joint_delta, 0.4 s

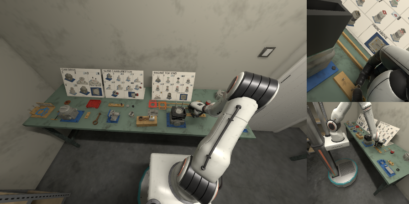R joints 32 38 115 83 36 -145, 591 -173 811, 5 3 -100, 94 34 6, 0, tips 25 54 154, 26 83 156, 9 62 97, -14 59 87, -30 57 78. Torso joints 571. Base. Head 3 49. Camera 19 159 1634, 65 3 -76, 5 -100 0

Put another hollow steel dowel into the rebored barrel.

R499497500496499507500t500502499i500498499m500500499r500500498l500500499 B500500500
